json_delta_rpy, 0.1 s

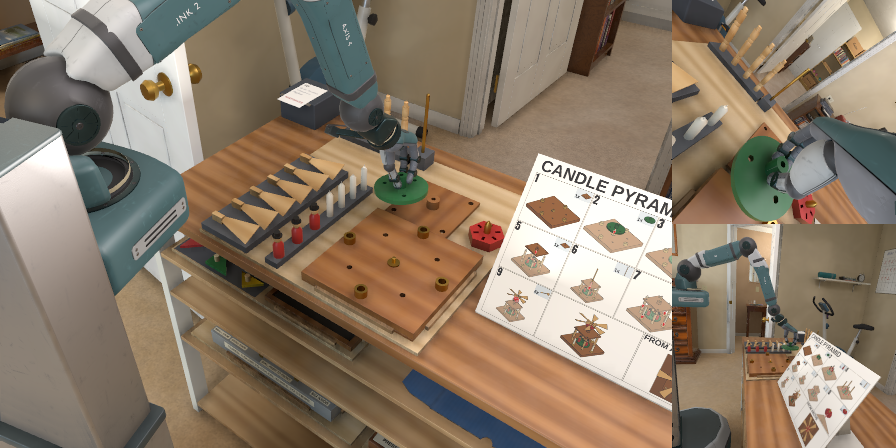R 589 -268 118, -2 -15 -99, 96 -29 3, 12, tips 16 33 124, 25 62 126, 6 57 125. Base. Camera -418 -545 843, 72 30 -63, 38 -92 -1

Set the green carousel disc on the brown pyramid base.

{"arm": {"position": {"x": -23.3, "y": -5.3, "z": 1.6}, "rotation": {"roll": 0.1, "pitch": 0.0, "yaw": -1.6}, "grip": 0.00}}
